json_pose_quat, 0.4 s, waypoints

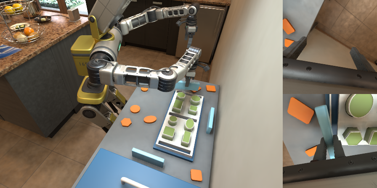R 508 -19 105, -1 0 -100, -13 -99 0, 17. L 535 275 231, 0 0 -100, 0 100 0, 110. Base. Camera 266 -842 767, -3 74 -68, 100 4 0
{"right": {"position": [0.508, -0.019, 0.105], "rotation": [0.002, -0.998, 0.063, 0.003], "gripper": 0.017}, "left": {"position": [0.535, 0.275, 0.231], "rotation": [0.000, 0.001, -1.000, 0.000], "gripper": 0.110}, "base": [0.000, 0.000, 0.000]}

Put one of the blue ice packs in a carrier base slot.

{"right": {"position": [0.529, -0.042, 0.105], "rotation": [0.001, -0.986, 0.167, 0.002], "gripper": 0.000}, "left": {"position": [0.534, 0.275, 0.232]}}
